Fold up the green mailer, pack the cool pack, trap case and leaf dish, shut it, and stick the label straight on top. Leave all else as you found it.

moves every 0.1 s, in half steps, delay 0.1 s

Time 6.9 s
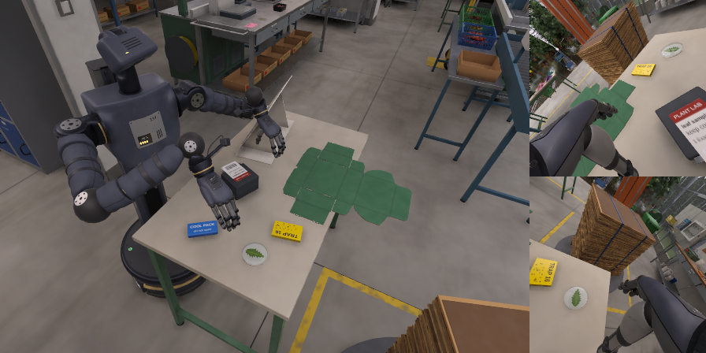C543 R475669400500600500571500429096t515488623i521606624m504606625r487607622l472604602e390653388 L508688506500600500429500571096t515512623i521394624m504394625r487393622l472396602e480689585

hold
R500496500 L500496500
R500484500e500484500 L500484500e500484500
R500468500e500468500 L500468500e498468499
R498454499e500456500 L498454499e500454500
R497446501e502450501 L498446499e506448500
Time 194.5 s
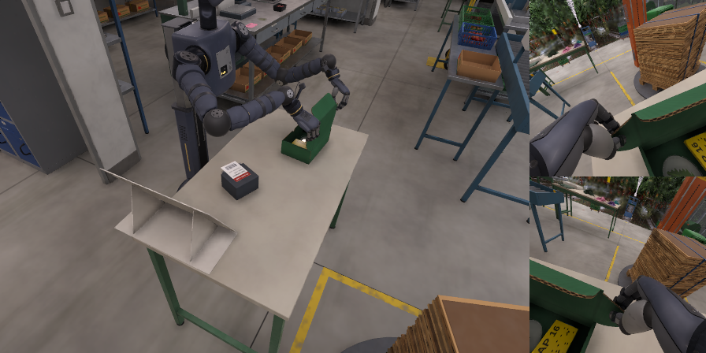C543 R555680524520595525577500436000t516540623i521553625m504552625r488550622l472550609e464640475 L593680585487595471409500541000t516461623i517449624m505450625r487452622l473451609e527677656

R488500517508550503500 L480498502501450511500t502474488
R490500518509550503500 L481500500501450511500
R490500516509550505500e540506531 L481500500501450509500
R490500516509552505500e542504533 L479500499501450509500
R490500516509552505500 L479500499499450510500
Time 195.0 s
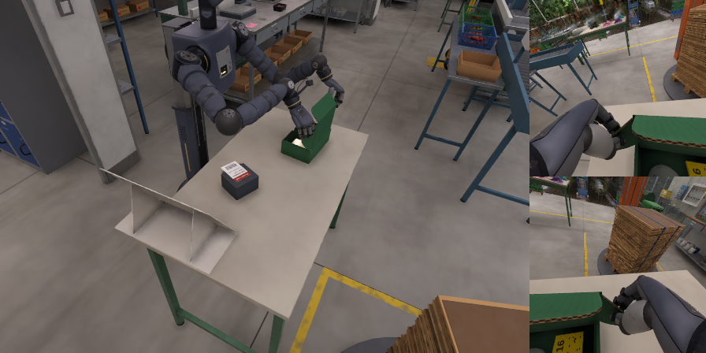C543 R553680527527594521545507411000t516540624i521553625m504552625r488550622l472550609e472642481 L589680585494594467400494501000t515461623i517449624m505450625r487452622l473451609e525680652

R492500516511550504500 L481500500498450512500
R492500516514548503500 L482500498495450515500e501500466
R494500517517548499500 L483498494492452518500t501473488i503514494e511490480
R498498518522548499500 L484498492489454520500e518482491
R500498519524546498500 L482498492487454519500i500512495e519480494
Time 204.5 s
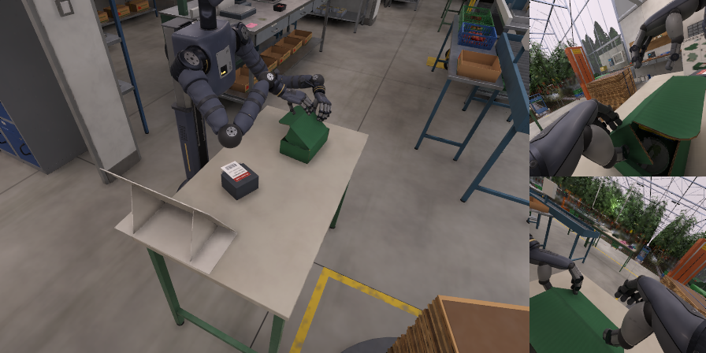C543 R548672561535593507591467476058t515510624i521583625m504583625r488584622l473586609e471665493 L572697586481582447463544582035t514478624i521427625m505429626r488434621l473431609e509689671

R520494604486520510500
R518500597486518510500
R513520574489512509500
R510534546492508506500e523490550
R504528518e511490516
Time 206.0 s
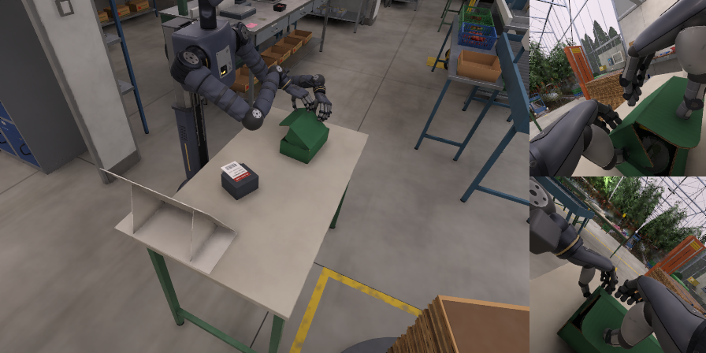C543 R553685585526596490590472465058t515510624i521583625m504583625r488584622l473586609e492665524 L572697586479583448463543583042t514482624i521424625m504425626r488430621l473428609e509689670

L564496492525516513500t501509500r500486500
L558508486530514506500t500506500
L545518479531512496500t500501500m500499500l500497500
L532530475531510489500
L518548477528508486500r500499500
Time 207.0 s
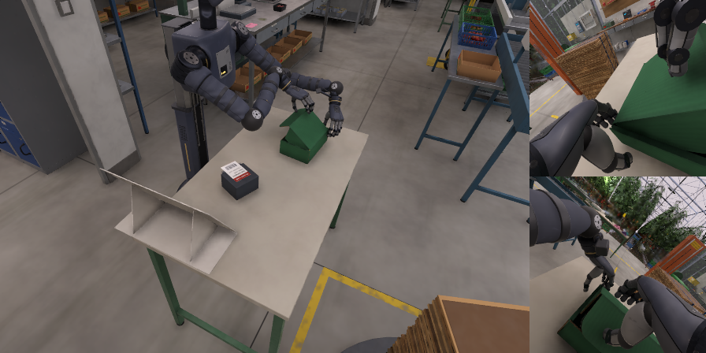C543 R553686585525596490590473465058t515510624i521583625m504583625r488584622l473586609e491666524 L586713581476596486477508597060t515491624i521416625m504416625r488415621l473413609e529675654

R524532485
R525534483e496502488
R522534484
R520536486t500504500
R511540491t500506500 Li501503500
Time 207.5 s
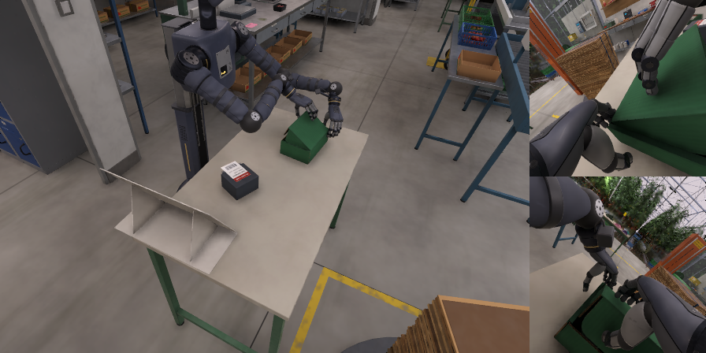C543 R559694582525596490590473465062t515506624i521583625m504583625r488584622l473586609e490667522 L586713581477596485476509597061t515491624i520414625m504416625r488415621l473413609e529675654

R503540497t500507500
R501526498t500508500 Li501504500
Rt500506500i500499500m500499500r500497500l500497500 Li501504500
Rt500510500i500496500m500497500r500494500l500494500
Li501505500
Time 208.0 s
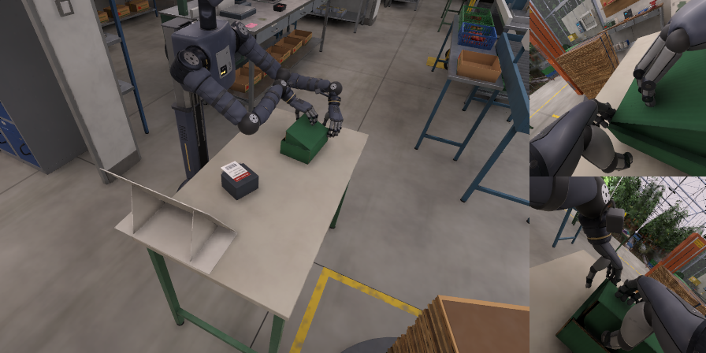C543 R559700581526596490589472465063t515506624i521583625m504584625r488582622l473584610e488669522 L586713581477596485476509597061t515491624i521414625m504416625r488415621l473413609e529675654

Rt500507500i500497500m500498500r500498500l500498500
R496508501t500502500i499500500m500499500r500503500l500503500 Li501505500
R490510503501500503500t500499500i500502500m500502500r500505500 Li501506500
R488510504503500505500t500497500i500503500m500503500r500506500l500505500
R488512504503500510500t500498500i500503500m500503500r500505500l500505500
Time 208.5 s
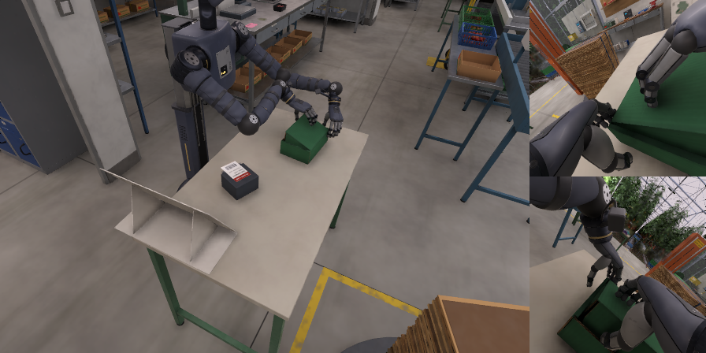C543 R558701582526596490590472465068t516503624i521585625m504586625r488582622l473583609e488670522 L586713581477596485476509597060t515491624i521415625m504416625r488415621l473413609e529675654

R488518504506500519500t499497500i500504500m500504500r500506500l500506499
R492524504509502524500t499496500i500509500m500507500r500510500l500508498 L502498501
R495526503509502524500i500509500m500507500e501500504 L513488500
R497524501508500520500t500499500i500507500m499506501l500505498 L522472499
R500516500506500513500i500501500m499505501 L523446501i500501500
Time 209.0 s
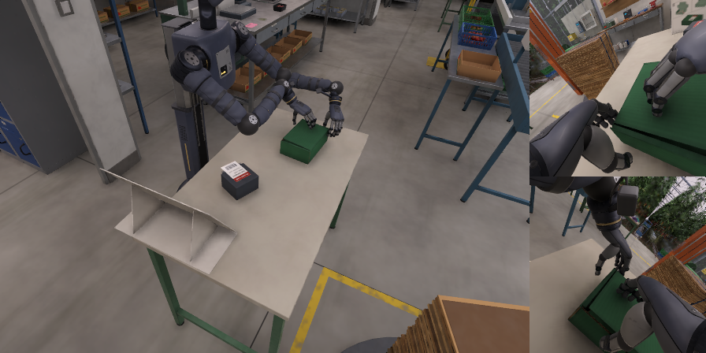C543 R556705583511599496592489463081t515499624i521596625m504594624r488594622l473594607e488671524 L588712581476596486476509597058t515491624i522419625m504416625r488415621l473413609e530674654

Ri500498500 L515424507501500498500i500497500
Ri500497500 L504414520501496496500i499496500
Rm500503501 L495416532501490496500
L489424539502488494500
L485436537502488494500e495492551
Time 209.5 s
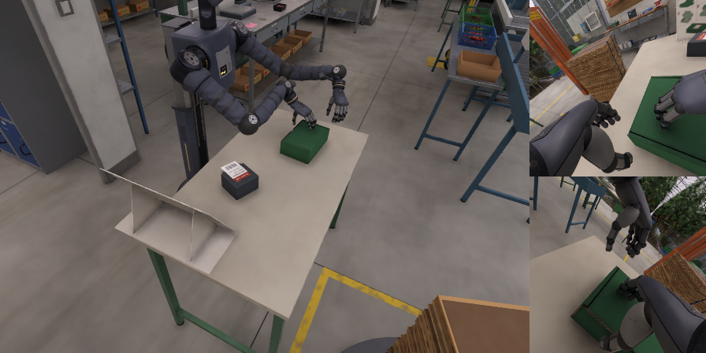C543 R556706583508600497593492463081t515499624i521594625m504595625r487594622l473596607e488671524 L589691586480597485472509596060t515491624i521416625m504416625r488415621l473413609e533669658

Rm500503501 L490464522
Rm500503501 L498490506500498500500
Rm500502501
Rm501502502
hold
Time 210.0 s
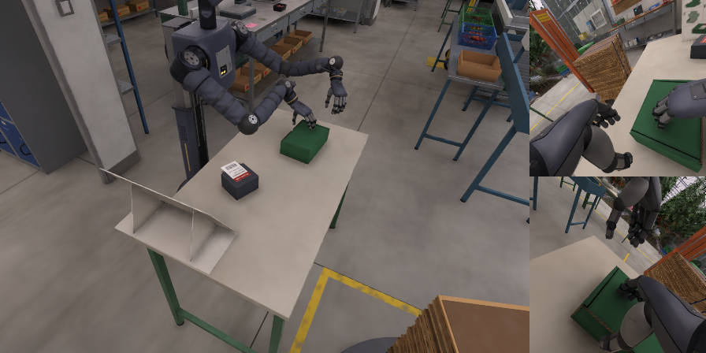C543 R556706583508600497593492463081t515499624i521594625m504595625r487594622l473596607e488671524 L588685590483597485468509594060t515491624i521416625m504416625r488415621l473413609e532668665

hold
L503502499
L505504497
hold
Rm500502500
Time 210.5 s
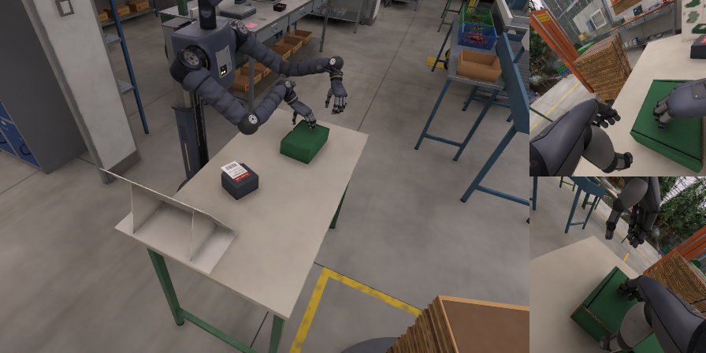C543 R556706583508600497593491463081t515499624i521594625m504595626r487594622l473596607e488671524 L588685590483597485468509594060t515491624i521416625m504416625r488415621l473413609e533668664

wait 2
R499488497
R499458497
R489436482500496500500m500500499 L500500500
R470438458499494497500m500498499
R455454432499492497500e476488422
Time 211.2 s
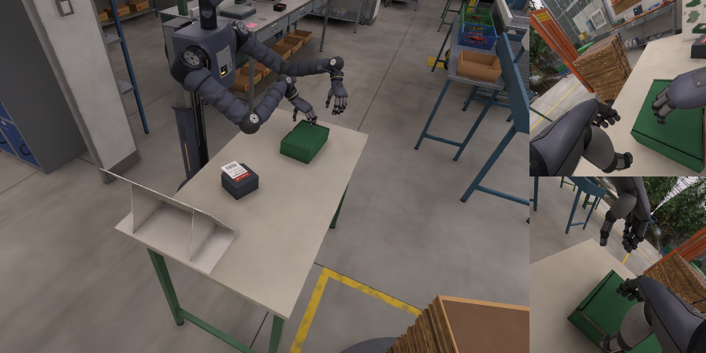C543 R555698581507600497593492464081t515499624i521594625m504596626r488594622l473596607e489668522 L589685590483597485468509594060t515491624i521416625m504416625r488415621l473413609e533668664

R449466419499490496500m500499500e461490409
R447472414497490495500e449492407
R444474416497490495500e440490410
R443474418497490495500e433486410
R443476418499490496500e426480414
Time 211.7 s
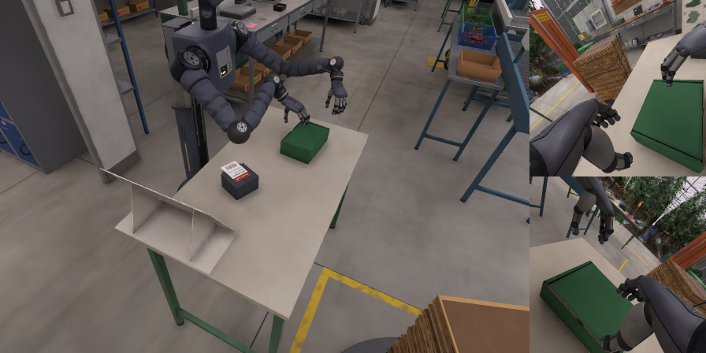C543 R542689561512599497595487472081t515499624i521594625m504594625r488594622l473596607e477666499 L588685589483597485468509594060t515491624i521416625m504416625r488415621l473413609e533668664

R447476419499490496500
R452476423499492496500
R465484446499494497500
R484494478
hold
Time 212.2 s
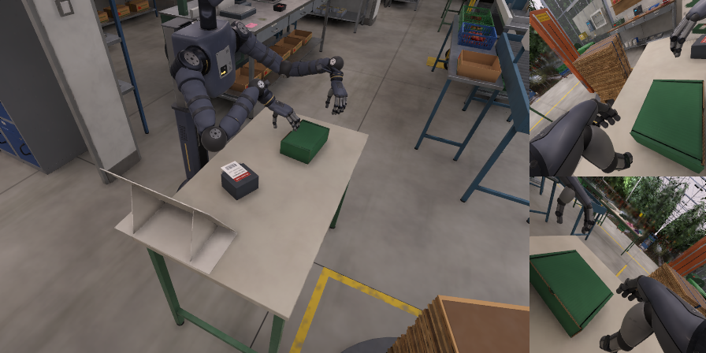C543 R529682541517598497596483480081t515499624i521594625m504594625r488594622l473596607e457660480 L588685589483597485468509594060t515491624i521416625m504416625r488415621l473413609e533669664

hold
hold
hold
Rl500499501
Rt500499500i500502500m500501500r500498500
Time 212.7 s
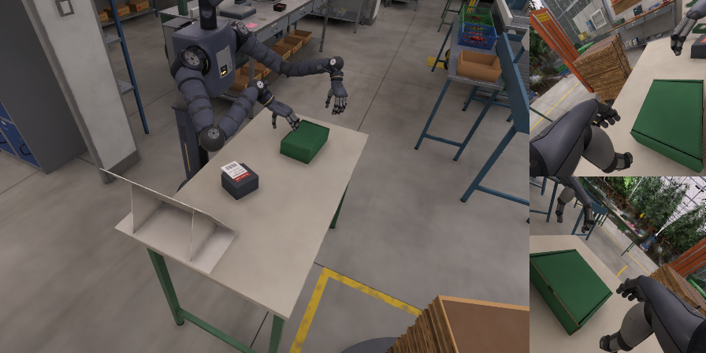C543 R528683541517599497597483481081t515499624i521594625m504594625r488594622l473596607e456660479 L588685590483597485468509594060t515491624i521416625m504416625r488415621l473413609e533669665

Rt500495500i501506500m501504500r500479496l500490503
Rt500491499i502507500m501508500r501453477l503466499
Rt500491499i502506500m502510500r502453457l507447476
Rt500494499i502506499r503471456l505457453
Rm501504500r502491469l503483456
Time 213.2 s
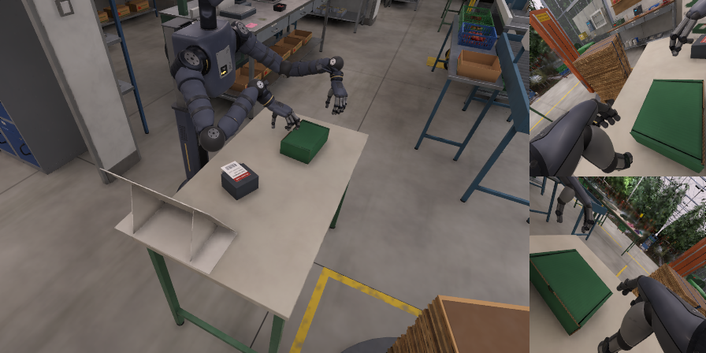C543 R528683541517599497597483480096t515491623i523602625m505602625r488549598l476556605e456660479 L588685590483597485468509594060t515491624i521416625m504416625r488415621l473413609e533669665

Rl500499478
Rr500500495l500502493
Rr500500498l500501497
Rl500500498
Rr500500499l500500499 B498500498
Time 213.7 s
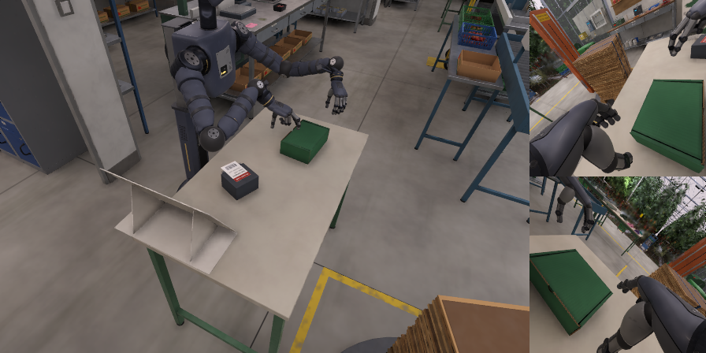C543 R528683541517599497597483480096t515488623i524606624m506606625r490540567l479539560e457660479 L588685590483597485468509594060t515491624i521416625m504416625r488415621l473413609e533669665

B488500489
B473501474
R492496499 L492494499 B459501460
L485490499 B450502452
R487494502 L489492501 B448502451
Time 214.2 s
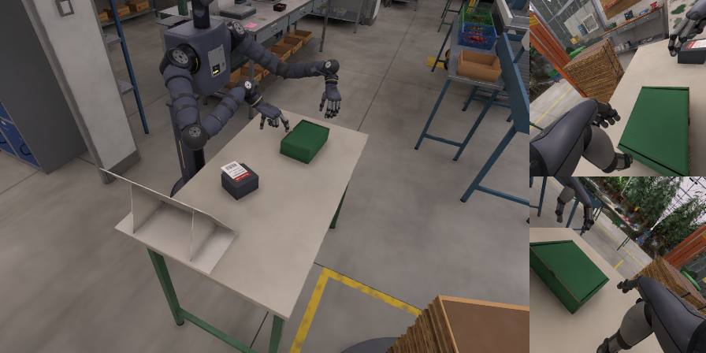C543 R512683537516599495595483472096t515488623i524606624m506606625r490540566l479539560e438660482 L575686580481597487477509597060t515491624i521416625m504416625r488415621l473413609e527669661

B453502455
R506502500 B465501467
B481500482
R509504499 L508506501
R509504499 L508506501
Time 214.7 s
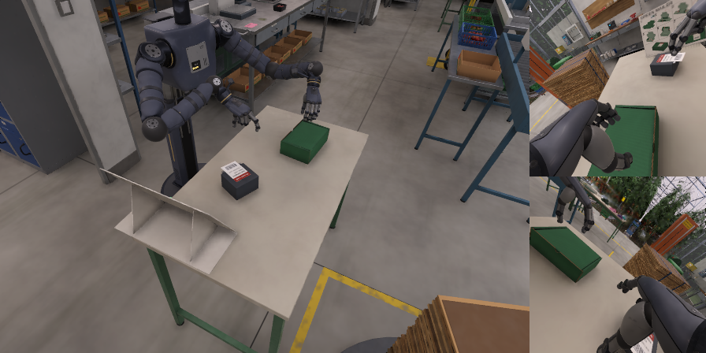C543 R484682536516598493590482461096t515488623i524606624m506606625r490540566l479539560e402660491 L553684571481597489489509599060t515491624i521416625m504416625r488415621l473413609e515669656

hold
hold
hold
hold
hold
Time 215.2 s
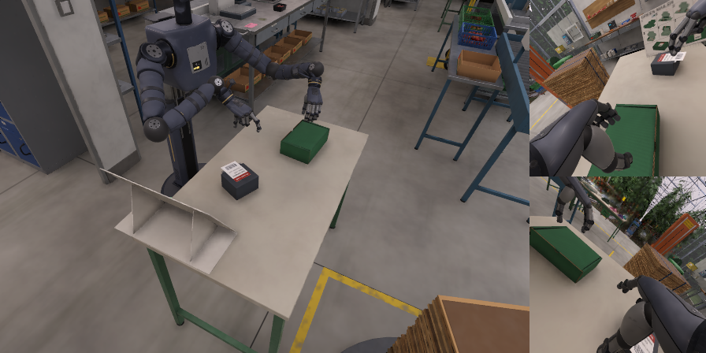C543 R485682536516598493590483461096t515488623i524606624m506606625r490540566l479539560e402660491 L554685571480597489489509599060t515491624i521416625m504416625r488415621l473413609e516669656

hold
hold
hold
hold
R476512477491512489500t500513501i500493501m500492500 L518494523504496495500t500499500i500501500r500505500l500505500
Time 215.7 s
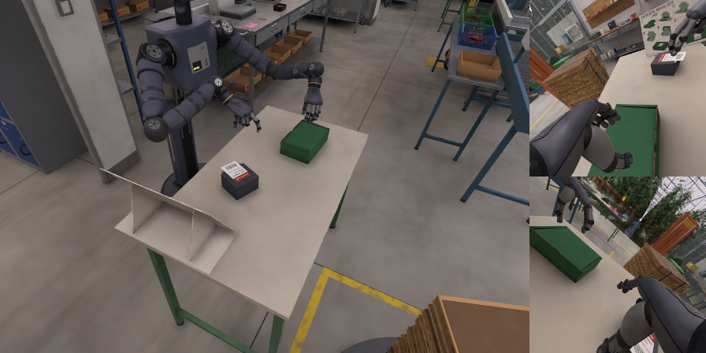C543 R485682536516599493590483461096t515488623i524606624m506606625r490540566l479539560e402660491 L554685571480597489489509599060t515491624i521416625m504416625r488415621l473413609e516669656

R453524452482522477500t500517501i500488501m500488500 L535488548508492490500t501487500i500507500m500503500
R434532440479528470500t500515501i500487501m500488500 L544482563508490488500t500496500i500503500r500503500l499502500
R430532438477530467500t500513500i500488500m500488500 L545480566509492486500t501488499i500506500m500504500r500501500l499501500
R433534437475532466500t500514500i500488500m500488500e406506504 L549482567509490486500t500503500i501500500
R435534438475532466500t500513500i500489500m500488500 L549484567509490486500t500503500l500501500
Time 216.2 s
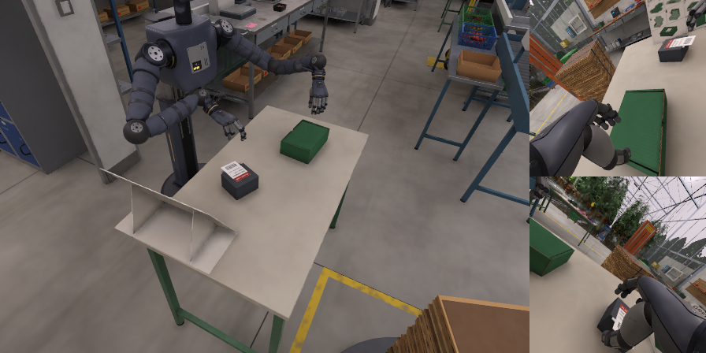C543 R472689522534590472573456447066t515509624i524589626m506590625r490540566l479539560e383663490 L565682584490599494483504598045t515481624i521422625m504419625r488419621l472418609e517665663

R440534440477530469500t500511500i500489500m500488500 L548486563509490486500i500499500
R446528448479526474500t500509500i500488500m500488500 L541486554508492488500
R467516468487516483500t500507500i500488500m500488500 L523492533504496493500
R489506488494506494500t500509498i499494499m500495499r500500499l500500499
Rt500499500i500497500m500498500r500501500l501500500
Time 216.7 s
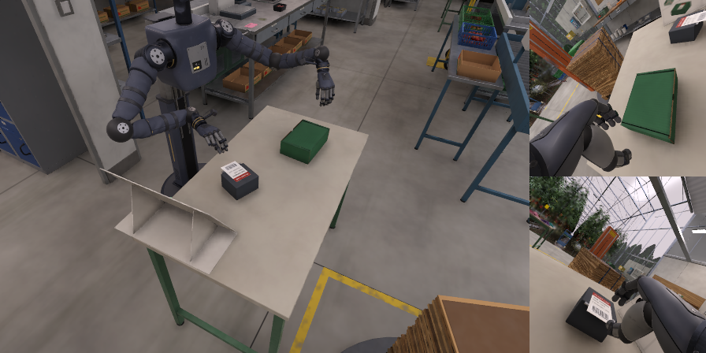C543 R459695509544574450549433444031t515524624i524570626m506571625r490540566l479539560e366664493 L574679598500600500476500597050t515486624i521421625m504420625r488420622l472418609e519661671

R502500501t500506499i499495499m500495499r500500499l500500499
Rt502519494i499488497m500488496r500500497l500500498 L500500500
Rt500503500i500498500m500498500r499500500l500501500
Rt499493502i501505501m500504502r500500501l500500501 L497498501
R499498502i501507502r500500502 L497498501
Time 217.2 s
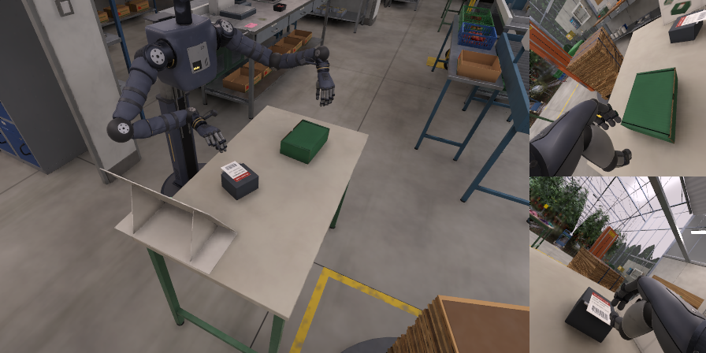C543 R460695509544574450549433444013t516535622i523563624m506564624r490540565l479539559e366664493 L575679598500600500476500597050t515486624i521421625m504420625r488420622l472418609e518661671

hold
hold
R500500500
hold
R500514500492500493500
R499540504479500480500
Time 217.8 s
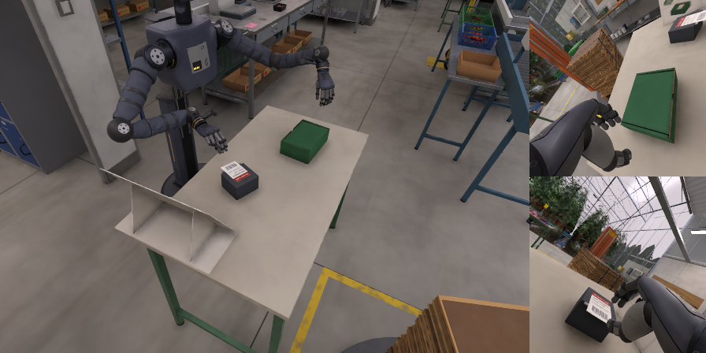C543 R460695509544574449548432444028t514526624i524568626m506568626r490540566l478539560e366664493 L574678598500600500476500597050t515486624i521421625m504420625r488420622l472418609e518661671

R499556504471500473500e508540526
R506556496469500473500e517540525
R517542482474500478500e521530518
R526526473484498486500
R530510468
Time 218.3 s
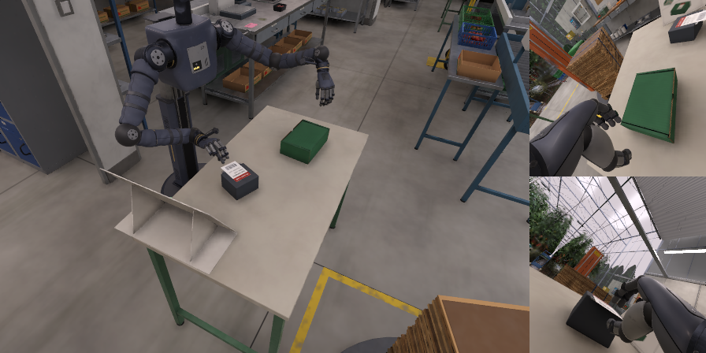C543 R462707506557549434532413463028t514526624i524568626m506568626r490540566l478539560e369673499 L574678598500600500476500597050t515486624i521421625m504420625r488420622l472418609e518661671

R527504469499500497500
R520500477
R510500489
hold
hold
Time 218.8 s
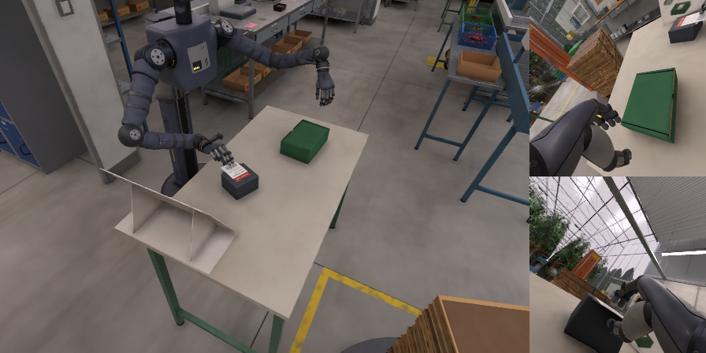C543 R468707501559547434531412465028t514526624i524568626m506568626r490540566l478539560e372673499 L574679598500600500476500597050t515486624i521421625m504420625r488420622l472418609e518661671

hold
Rt501506500i500494500m500494500
hold
Rt500506500i500494500m500494500
Rt500505500i500494500m500494500
Rt500504500i500494500m500494500
Rt500504500i500494500m500494500
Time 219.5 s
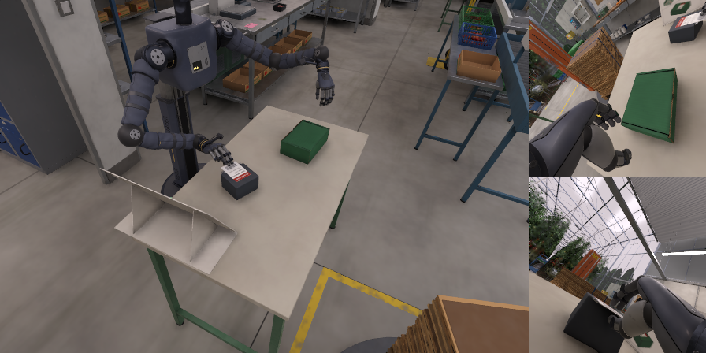C543 R467707501558547434531412465013t515533624i524561626m506561626r490540566l478539560e372673499 L574678598500600500476500597050t515486624i521421625m504420625r488420622l472418609e518661671

Rt500505500i500494500m500494500
Rt500505500i500493500m500494500
Rt500505500m500495499
Rt500506500i499498499m500499499
Rt500507498i499495498m500496498
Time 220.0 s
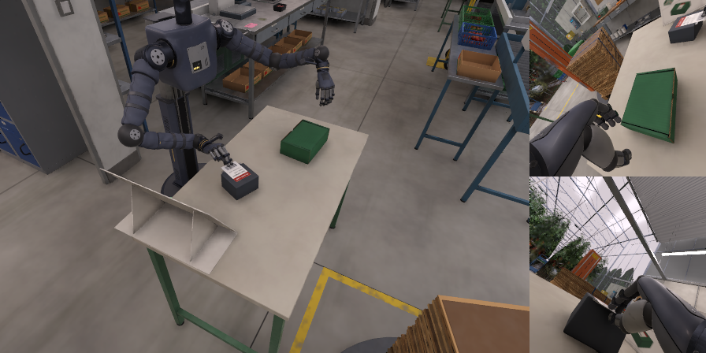C543 R467707501559547434531412465002t515537625i525553627m506554627r490540566l478539560e372673499 L574678598500600500476500597050t515486624i521421625m504420625r488420622l472418609e518661671

Rt501511496i498494498m500494497r500500497l501500498
Rt502515494i498492497m499492496
Ri498494497r500500497l501501497
R500502500r500500497
Rr500500497l501500498
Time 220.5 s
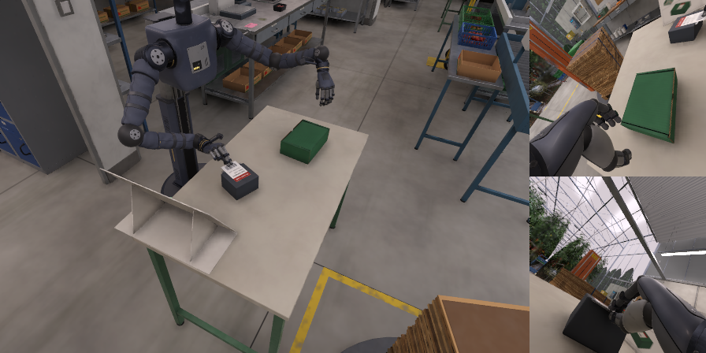C543 R467707501559546434530411465000t515539625i524551626m506552625r490540563l479539557e372673499 L574678598500600500476500597050t515486624i521421625m504420625r488420622l472418609e518661671

Rm500494497r500500497l500500498
Rr500500497l500500498
hold
R500498500r500501497l500501498
R500486500
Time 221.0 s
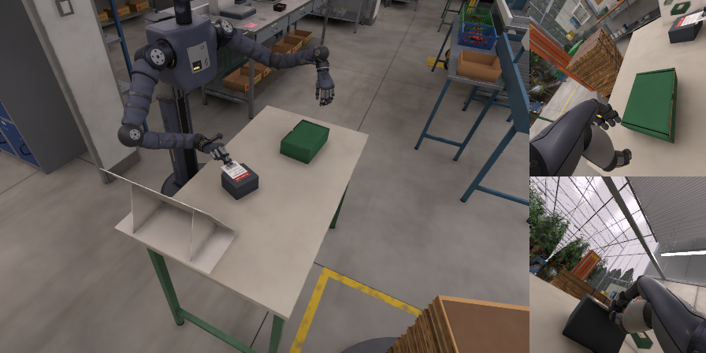C543 R468707501559546434530411465000t515539625i524551626m507552625r490540559l479540554e372673499 L574678598500600500476500597050t515486624i521421625m504420625r488420622l472418609e518661671

R499468502
R497450503t501513495r499501499l500501498
R494438506e493474483
R494430506e494472481
R494426506i500497499m499495498r500502499e493474483
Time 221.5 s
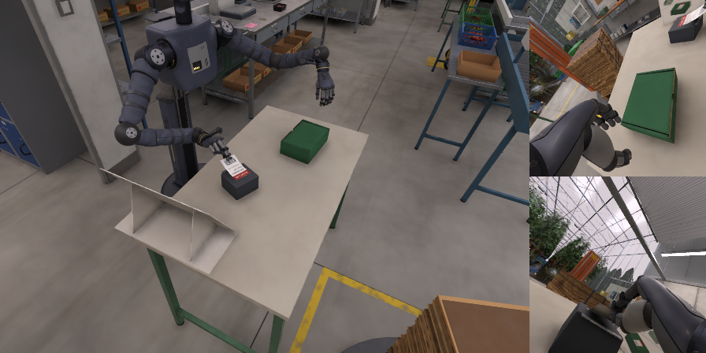C543 R467697501558547434531412465000t515539624i523549625m507551625r490541557l478542551e370669496 L574678598500600500476500597050t515486624i521421625m504420625r488420622l472418609e518661671

R494426506e492476485
R496442505
R499472504
hold
hold
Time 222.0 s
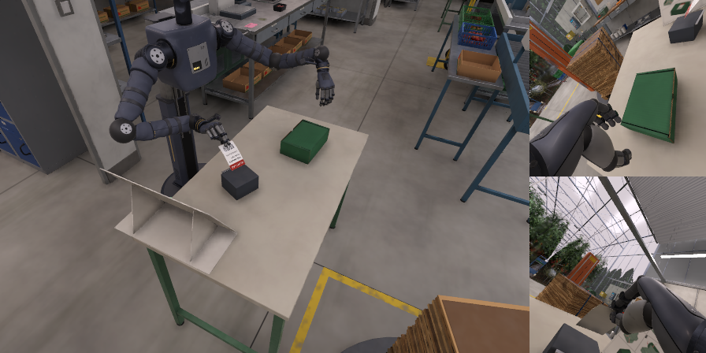C543 R466682503558547434531412465000t515539624i524549625m506551625r490543556l478542551e369664493 L574678598500600500476500597050t515486624i521421625m504420625r488420622l472418609e518661671

hold
hold
hold
R501502498
hold
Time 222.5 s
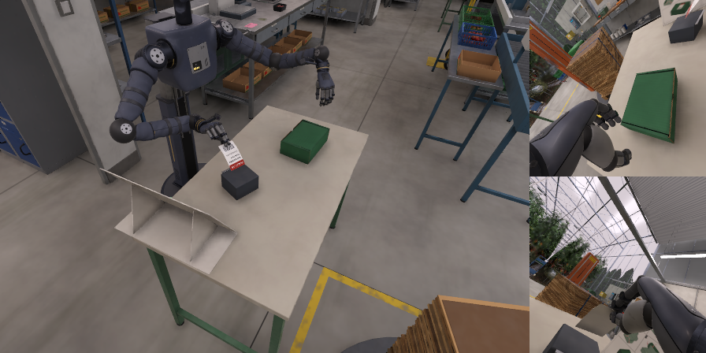C543 R466682503558547434531412465000t515539624i524549625m506551625r490543556l478542551e369664493 L574678598500600500476500597050t515486624i521421625m504420625r488420622l472418609e518661671

hold
hold
B503500505
B510500519
R502500501 L502500501 B519501538
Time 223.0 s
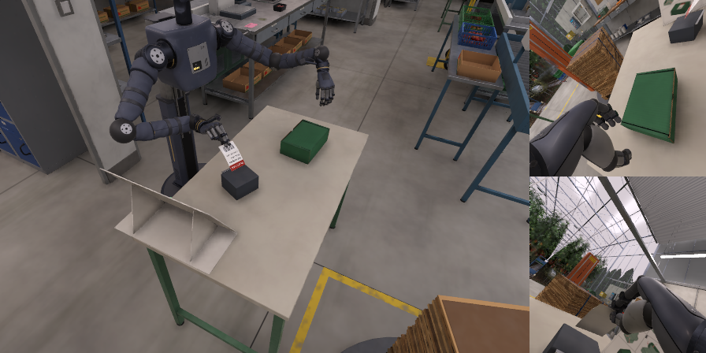C543 R466682502559547434531412465000t515539624i524549625m506551625r490543556l478542551e369664492 L574678598500600500476500597050t515486624i521421625m504420625r488420622l472418609e519661671

L506504502 B525501555
R508502501 L508506503500498500500 B528502561
L503502503 B526502556
L497498503500500500500 B520501542
L494496498 B510501521
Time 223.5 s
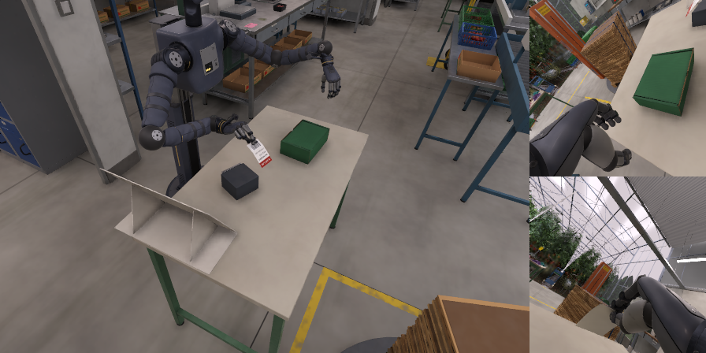C543 R497682509569547445537412470000t515539624i524549625m506551625r490543556l478542551e402664483 L587679622500600500459500591050t515486624i521421625m504420625r488420622l472418609e519661684

hold
R492498497 L495496496
hold
hold
hold
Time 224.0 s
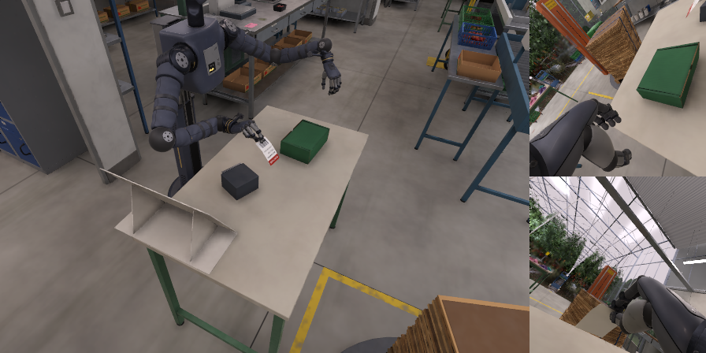C543 R502682511571547447537412472000t515539624i524549625m506551625r490543556l478542551e409664481 L588678627500600500456500590050t515486624i521421625m504420625r488420622l472418609e518661687

L500500500
hold
Rt502514495i499498499
hold
R501500503 L501500498 B500500500
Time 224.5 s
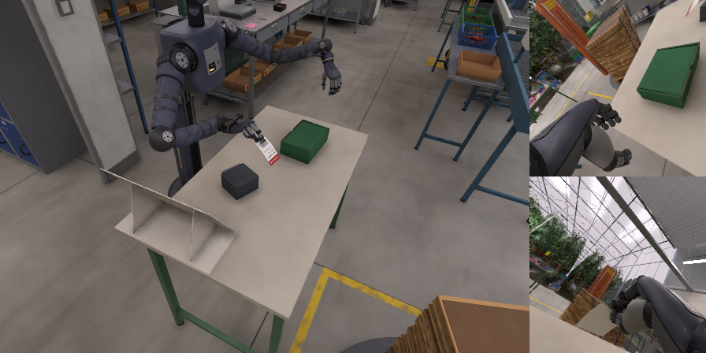C543 R502682511571547447537412472000t515539624i524549625m506551625r490543556l478542551e409664481 L588678627500600500456500590050t515486624i521421625m504420625r488420622l472418609e518661687

R519498523 L494506475500510500500
R544496551500498500500 L483510444502524501500
R560496571500496500500 L478516421504532501500
R567498577500494500500e581548548 L479518413502536501500
R568496580e583542554 L478518410502536501500
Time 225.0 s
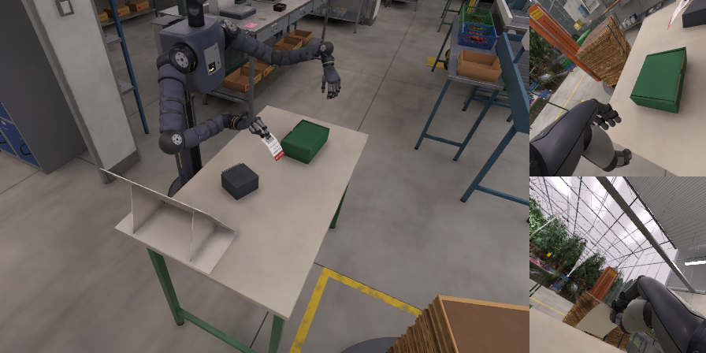C543 R511682522572547449538412472000t515539624i524549625m506551625r490543556l478542551e422674490 L585681614500600502473498596050t515486624i521421625m504420625r488420622l472418609e522662677

R567494582500496500500e581536559 L474518409502536501500
R567494584500494500500e578532562 L474516409503536499500
R567496582500494500500e573526565 L475518411503538499500
R568496580500494500500e570518568 L476516416504536501500
R567494582500494500500e569512570 L478514423502532501500
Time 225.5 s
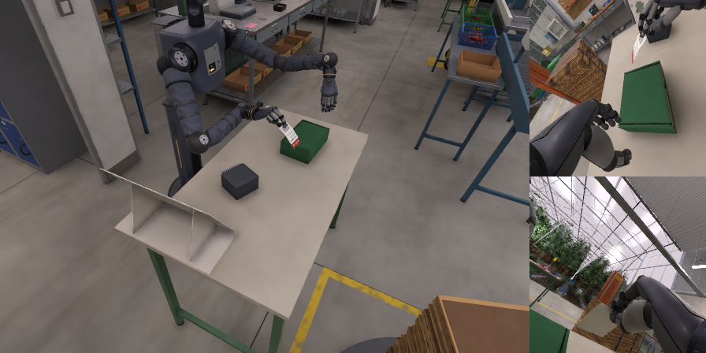C543 R530680544574547451539412474000t515539624i524549625m506551625r490543556l478542551e443682507 L578686590501600504507496600050t515486624i521421625m504420625r488420622l472418609e526659658

R565494581500494500500e567508571 L486508449500520500500
R566496579e562502572 L494504481
R566508556500496500500
R561520525 L501500503500500500500
R540520501 L500500500
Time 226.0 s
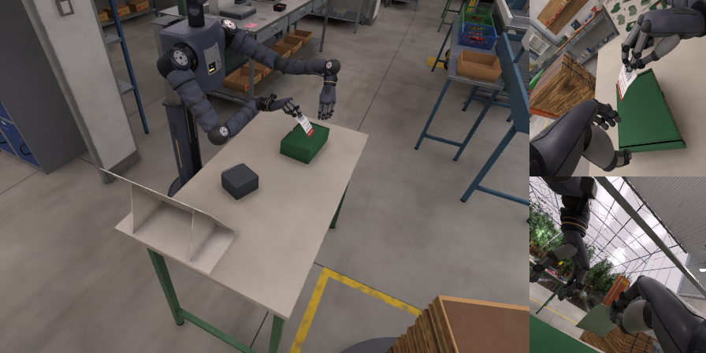C543 R547680562575547454540412476000t515539624i524549625m506551625r490543556l478542551e456683522 L576688582501600505519495598050t515486624i521421625m504420625r488420622l472418609e526658652

hold
hold
R498498499
hold
hold
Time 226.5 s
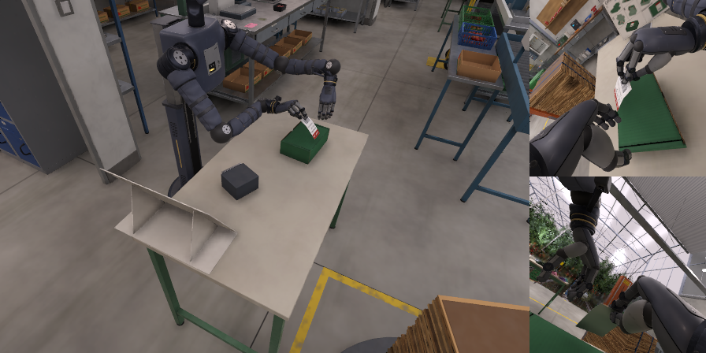C543 R552683562576547454540412476000t515539624i524549625m506551625r490543556l478542551e458683524 L575688582501600505519495598050t515486624i521421625m504420625r488420622l472418609e526658652

hold
L501500498
hold
L500500500
hold
